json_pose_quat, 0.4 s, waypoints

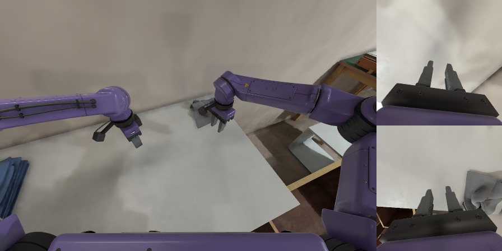R 508 -129 939, -1 0 -100, 81 59 -1, 33. L 424 208 951, 0 0 -100, 76 66 0, 32. Base. Head 0 52. Camera 125 0 1426, 62 0 -78, 0 -100 0
{"right": {"position": [0.508, -0.129, 0.939], "rotation": [0.004, -0.452, -0.892, 0.004], "gripper": 0.033}, "left": {"position": [0.424, 0.208, 0.951], "rotation": [0.001, 0.415, 0.910, -0.002], "gripper": 0.032}, "base": [0.000, 0.000, 0.000], "head": [-0.001, 0.901]}

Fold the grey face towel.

{"right": {"position": [0.624, -0.059, 0.862], "rotation": [-0.001, -0.607, -0.795, -0.001]}, "head": [0.000, 0.901]}
